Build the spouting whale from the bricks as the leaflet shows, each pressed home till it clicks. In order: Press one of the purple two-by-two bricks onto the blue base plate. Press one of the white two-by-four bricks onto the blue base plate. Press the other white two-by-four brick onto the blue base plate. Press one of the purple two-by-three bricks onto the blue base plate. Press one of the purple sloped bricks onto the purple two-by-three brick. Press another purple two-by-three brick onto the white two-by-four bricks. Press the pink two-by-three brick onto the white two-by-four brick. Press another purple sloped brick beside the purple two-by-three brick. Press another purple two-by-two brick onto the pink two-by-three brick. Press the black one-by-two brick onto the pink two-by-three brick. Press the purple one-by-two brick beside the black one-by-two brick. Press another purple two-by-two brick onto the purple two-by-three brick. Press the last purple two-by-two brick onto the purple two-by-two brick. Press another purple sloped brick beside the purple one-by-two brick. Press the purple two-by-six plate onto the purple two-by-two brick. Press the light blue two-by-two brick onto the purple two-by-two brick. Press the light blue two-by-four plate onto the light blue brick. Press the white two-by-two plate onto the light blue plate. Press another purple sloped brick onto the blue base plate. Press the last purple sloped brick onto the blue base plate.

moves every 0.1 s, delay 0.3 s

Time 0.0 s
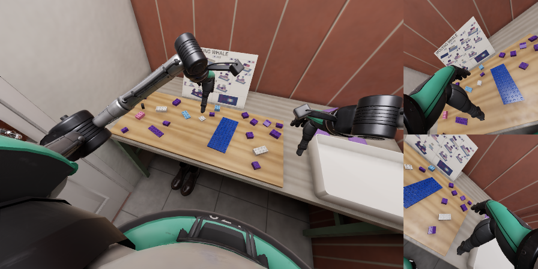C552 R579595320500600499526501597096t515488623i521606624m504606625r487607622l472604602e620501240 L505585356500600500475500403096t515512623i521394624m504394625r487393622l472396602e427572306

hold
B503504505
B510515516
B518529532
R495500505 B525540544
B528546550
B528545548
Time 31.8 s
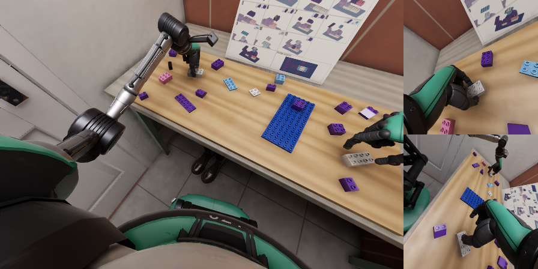C561 R595584282500600500420500559032t515514624i515579625m506543574r490540566l479539560e621551189 L490598381500600500478500402016t515475625i515432626m506457574r490460566l478461560e432578297

L508484494500508500500t501477493i503521493m500500497l501500497
L515482489500513500500t502477493i503521493m500500497r500500497
L522484484500517500500m500500497r500500497l501500497
L526488480500519500500m500500497r500500497
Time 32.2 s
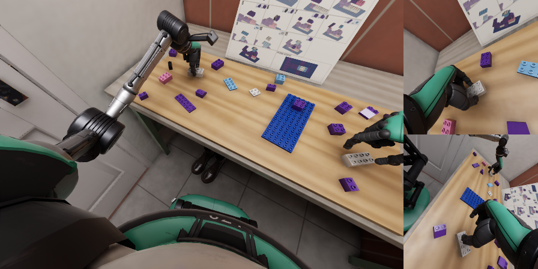C561 R595584282500600500420500559032t515514624i515579625m506543574r490540566l479539560e621551189 L491595381500600500475500403014t515475624i515434625m506456572r490460564l479461558e432578297

L528492479500520500500m500500497r500500497l500500498
L528495479500520500500m500500497r500499497l500500498
L528497479500520500500
L528497479500519499500m500500497r500499498l500499498
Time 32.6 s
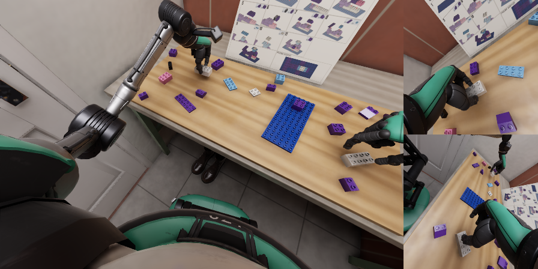C561 R595584282500600500420500559032t515514624i515579625m506543574r490540566l479539560e621551189 L501589373500600500449500414014t515474624i515433625m506456568r490460560l479461554e434577299

L528498478499519499500
L528499478499519500500
L528500479500520500500m500499499r500499499l500499499
L528500479500520500500
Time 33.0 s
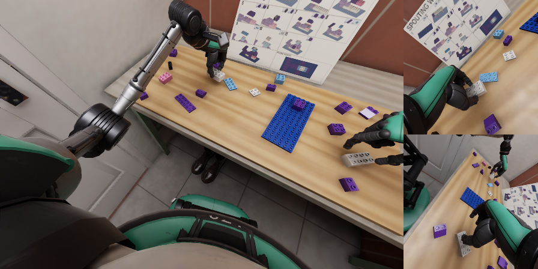C561 R595584282500600500420500559032t515514624i515579625m506543574r490540566l479539560e621551189 L512588365500600500429500429014t515474624i515433625m506456564r490459558l479460552e437577299

L527500479500519500500
L528500479500519500500r499499499l500499500
L526500480500518499500
L517499487500512499500
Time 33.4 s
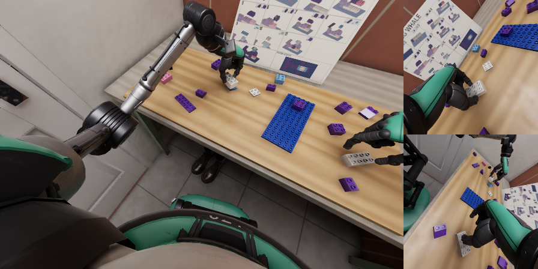C561 R595584282500600500420500559032t515514624i515579625m506543574r490540566l479539560e621551189 L525589355500600500411499455014t515474624i515433625m506455563r490458557l478459551e443576301

hold
hold
hold
hold
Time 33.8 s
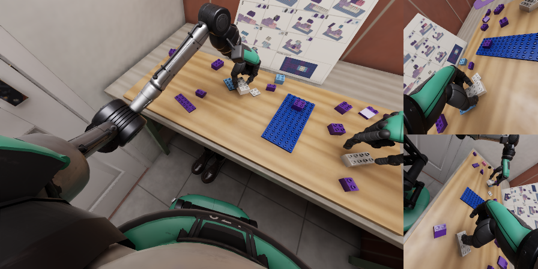C561 R595584282500600500420500559032t515514624i515579625m506543574r490540566l479539560e621551189 L532589350500600500404500471014t515474624i515433625m506455563r489457556l478458551e447575301

L511500491500507500500
L523500483500515500500
L529499478500520500500e518491507
L529499478500520500500e515486510
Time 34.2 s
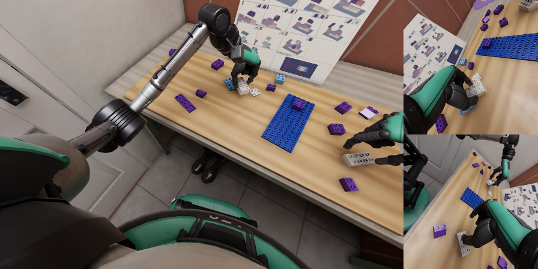C561 R595584282500600500420500559032t515514624i515579625m506543574r490540566l479539560e621551189 L534589349500600500403500474014t515474624i515433625m506455563r489457556l478458551e448575302

L528499479500519500500e517487508
L527499479500519500500
L527500478500520500500
L528500478500520500500
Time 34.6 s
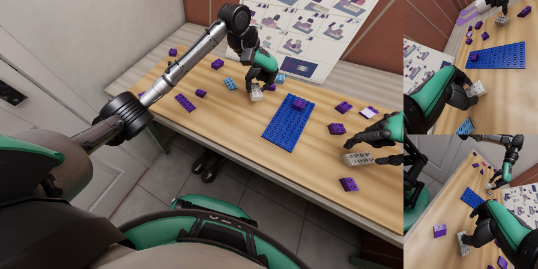C561 R595584282500600500420500559032t515514624i515579625m506543574r490540566l479539560e621551189 L546588340500600500400500502014t515474624i515433625m506455563r489457556l478458551e455570304

L528499479500519500500
L528499479500519500500
L528500479500519499500e527482500
L527502479500519500500e524477502
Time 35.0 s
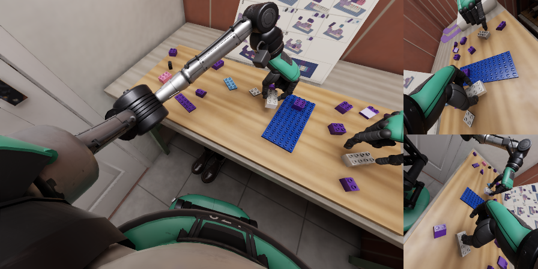C561 R595584282500600500420500559032t515514624i515579625m506543574r490540566l479539560e621551189 L556588333499600500404499527014t515474624i515433625m506455563r489457556l478458551e464568305

L522504483500516500500e520478502
L516506487500512500500e515485500
L509506493500507499500e508491500
L504506497e502495501
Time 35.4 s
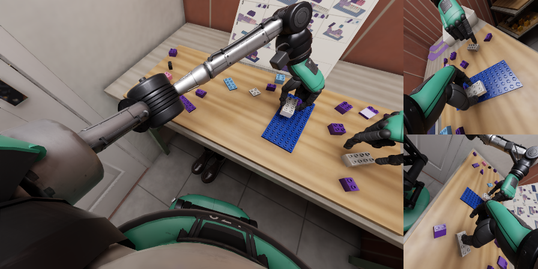C561 R595584282500600499420500559032t515514624i515579625m506543574r490540566l479539560e621551189 L568589323499600500416499554014t515474624i515433625m506455563r489457556l478458551e477558305

L501505499e499497502
L499504500e498498502
L499503500e498498503
Le498496503
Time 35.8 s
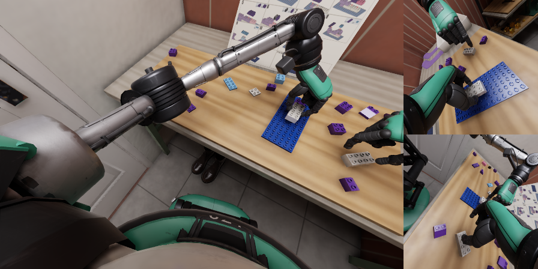C561 R595584282500600500420500559032t515514624i515579625m506543574r490540566l479539560e621551189 L571592321500600500420500559014t515474624i515433625m506455563r489457556l478458551e479556305

L500501500
hold
Le500497502
hold
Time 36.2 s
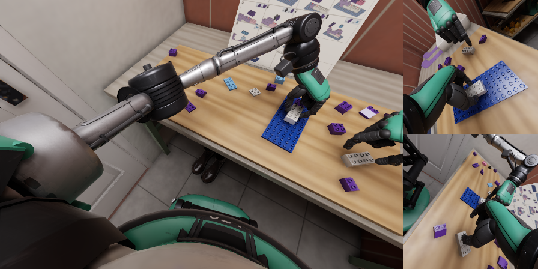C561 R595584282500600500420500559032t515514624i515579625m506543574r490540566l479539560e621551189 L571593322500600500419500559014t515474624i515433625m506455563r489457556l478458551e478554306

hold
hold
hold
hold
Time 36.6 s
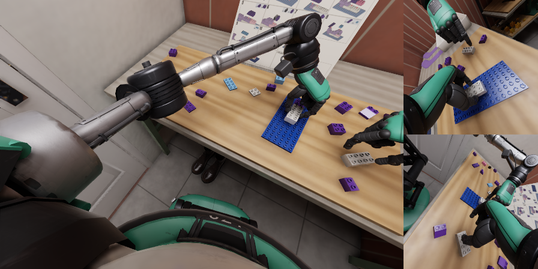C561 R595584282500600500420500559032t515514624i515579625m506543574r490540566l479539560e621551189 L571593322500600500419500559014t515474624i515433625m506455563r489457556l478458551e478553306

L499499500
Lt503478494r500499500
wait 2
L503502504499500500500
L506505507498500500500e509494498
Re501498499 L505505506e507493499
